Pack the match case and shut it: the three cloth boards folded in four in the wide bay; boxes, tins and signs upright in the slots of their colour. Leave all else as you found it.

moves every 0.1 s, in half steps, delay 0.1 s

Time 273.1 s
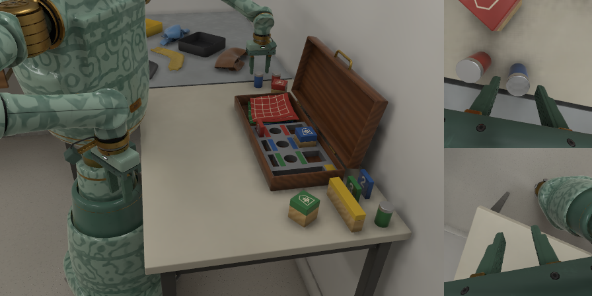C534 R445653424500600500425500566040e391573382 L539673637499600500402499481052e479580640

L500524500
hold
hold
hold
L500500500
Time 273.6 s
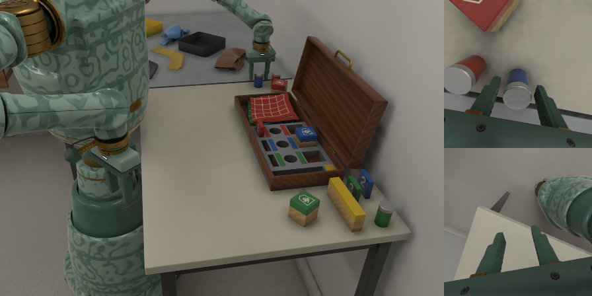C534 R445653424500600500425500566040e391573382 L539678637499600500402499481052e480582639

L500500500500500500460
L500500500500500500460
L500498500500500500462
hold
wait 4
L500488500
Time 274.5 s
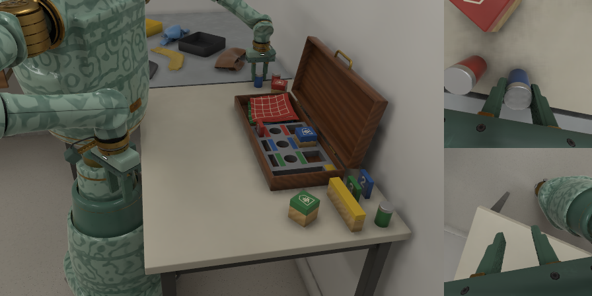C534 R445653424500600500425500566040e391573382 L539678637499600500402499481035e480582639

L500472500
L498450498
L497432490
L496430471
L492440453
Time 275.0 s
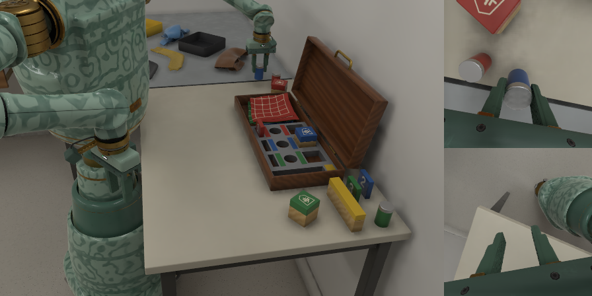C534 R445653424500600500425500566040e391573382 L539666636500600500402500481035e477577641

L490452436
L490460424498500500500
L495472417
L501482413
L508490410
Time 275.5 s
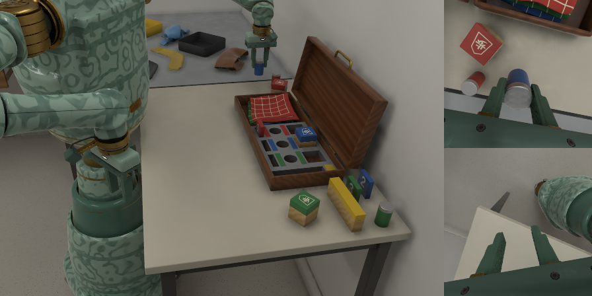C534 R445653424500600500425500566040e392573382 L537656615500600500402500481035e476575642

L510496409
L512498411e542516473
L512498411
L514496409
L512498409
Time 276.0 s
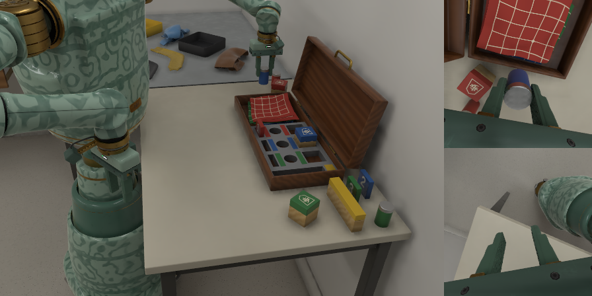C534 R445653424500600500425500566040e392573382 L540655594499600500402499481035e484578637

L512498409
L512498411
L512498411
L512498409
L512498409
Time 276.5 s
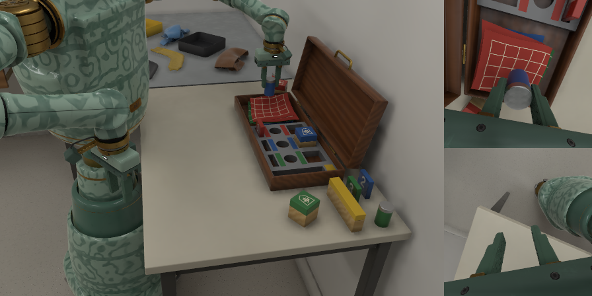C534 R445653424500600500425500566040e392573382 L543655571499600500402499481035e496584625

L514496411
L512496409
L512498409
L512498411
L512500411
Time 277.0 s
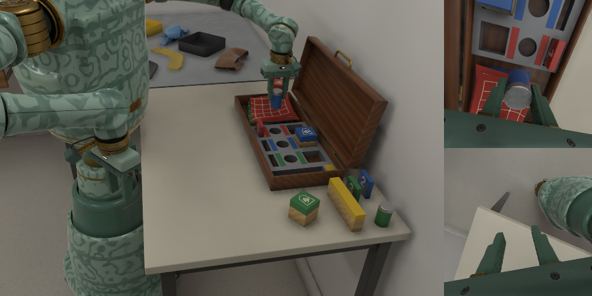C534 R445653424500600500425500566040e392573382 L546654547499600500402499481035e507588609

L511504413
L509510412
L507518416
L506526424
L503542442
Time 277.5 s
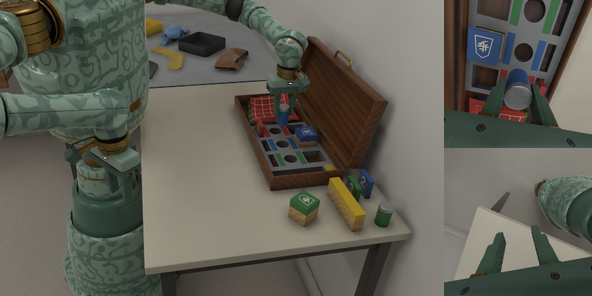C534 R445653424500600500425500566040e392573382 L549657525499600500402499481035e513591588

L503552462
L500548482
L501534494
L500516500
L500504502
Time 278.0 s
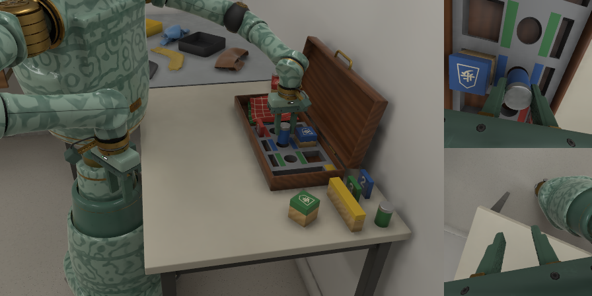C534 R445653424500600500425500566040e392573382 L550668517499600500402499481035e513597577

hold
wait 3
L500502502
L500506502
L500510502
L500514502
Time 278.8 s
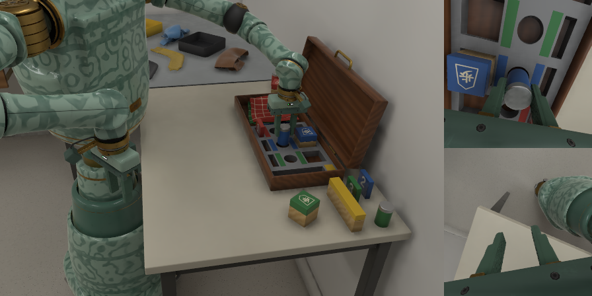C534 R445653424500600500425500566040e392573382 L550670518499600500402499481035e512598577

L498518502
L498520500
L500518500
L500516500
L498512500
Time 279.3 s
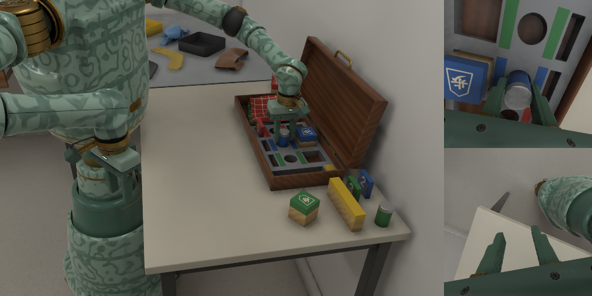C534 R445653424500600500425500566040e392573382 L550674518499600500402499481035e512600576

L498508500
hold
hold
hold
L500500500500500500514
L500500500500500500508
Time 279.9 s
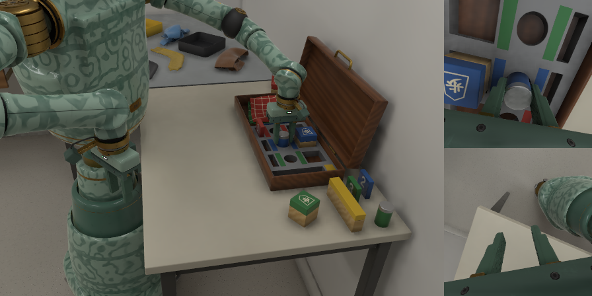C534 R445653424500600500425500566040e392573382 L549676518499600500402499481035e511601576

hold
hold
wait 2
L500486502
L500470502
L499448508
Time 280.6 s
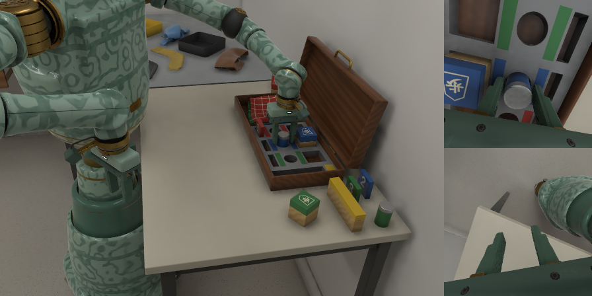C534 R445653424500600500425500566040e392573382 L550674518499600500402499481043e512599577

L496436518500500500505
L493436539
L488448561
L486464579
L487476587
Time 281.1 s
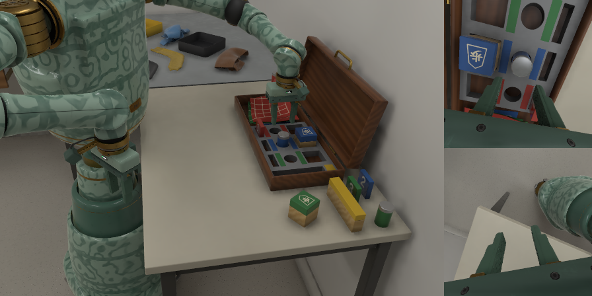C534 R445653424500600500425500566040e392573382 L548661525500600500402500481048e513593587

L486486593
L488494593502500502504
L488498595
L488500593
L486498595
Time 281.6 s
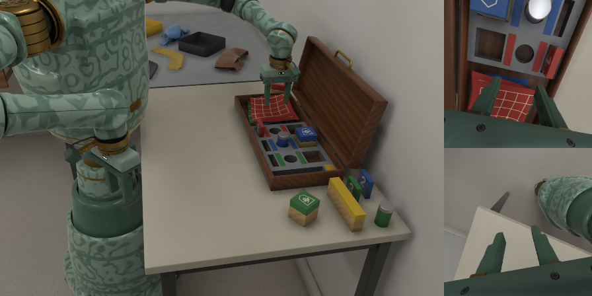C534 R445653424500600500425500566040e391573382 L545657551500600500402500481052e505588612

L486498595500500500500
L488498595
L488498593
L488498593500500500504
L488498593
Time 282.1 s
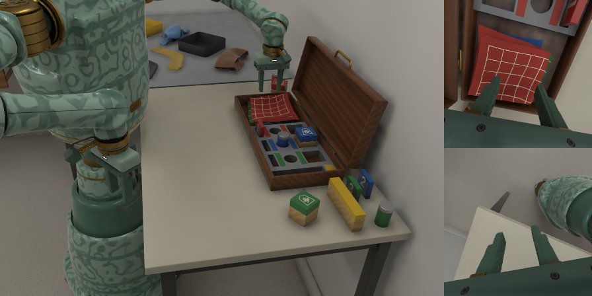C534 R445653424500600500425500566040e391573382 L542657573500600500402500481052e496584625

L490500593
L494500594
L502500595
L510500592
L514502593
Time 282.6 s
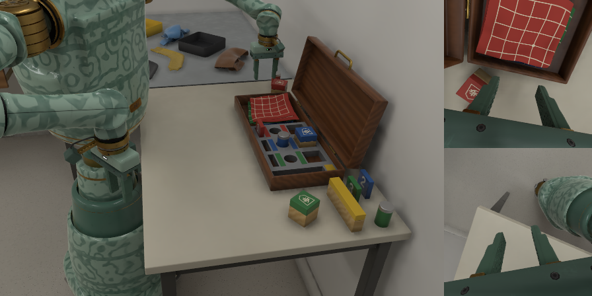C534 R445653424500600500425500566040e391573382 L541657600500600500402500481056e483578637

L516502593
L516504593
L516504591
L525510586
L536516577502500500500
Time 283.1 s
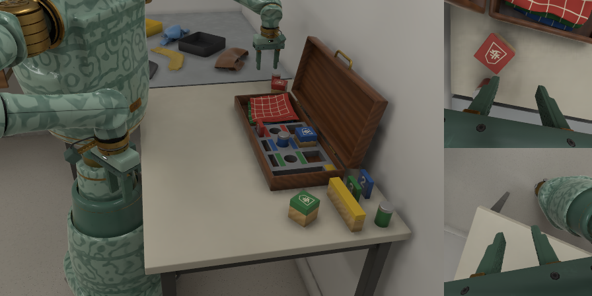C534 R445653424500600500425500566040e391573382 L545658621500600499402500481056e480577640

L546522566
L549526557
L541522542
L527514526
L515506512
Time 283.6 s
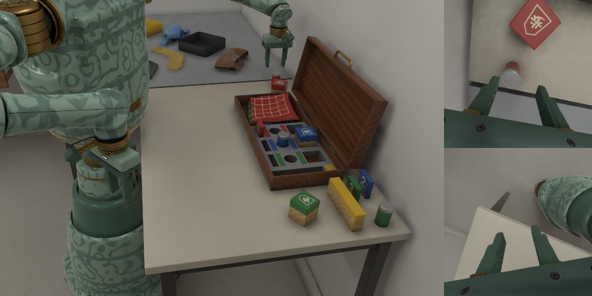C534 R445653424500600500425500566040e392573382 L557664639500600499402499481056e490584631

hold
hold
hold
L498506500
L498514500500500500503
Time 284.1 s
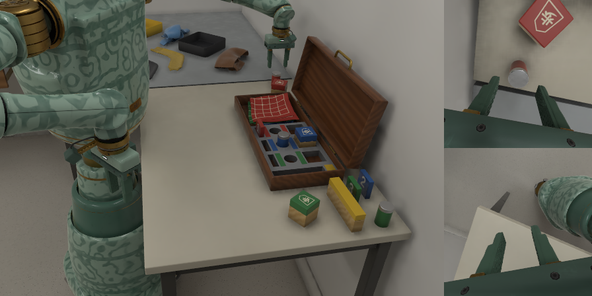C534 R445653424500600500425500566040e392573382 L558664639500600500402500481056e490585631

L500528500
L500540498500500500494
L498546498
L500544500
L500534500
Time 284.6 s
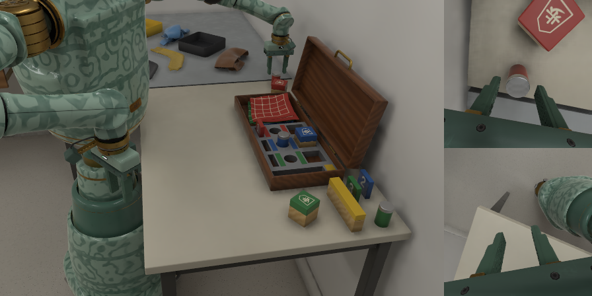C534 R445653424500600500425500566040e392573382 L558672639500600500402500481053e492589628

L500522500
L498510500
hold
hold
hold
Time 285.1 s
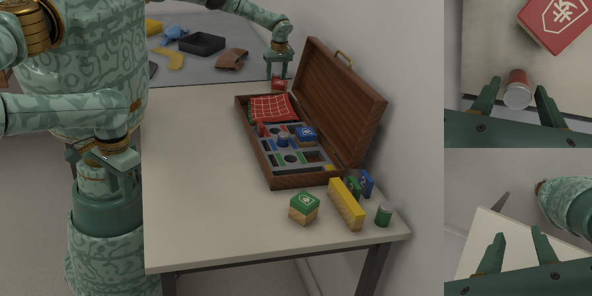C534 R445653424500600500425500566040e392573382 L558678639500600500402500481053e494592625

L500500500500500500460
L500500500500500500460
L500498500500500500460
L500498500500500500490
L500498500500500500490
L500500500500500500490
hold
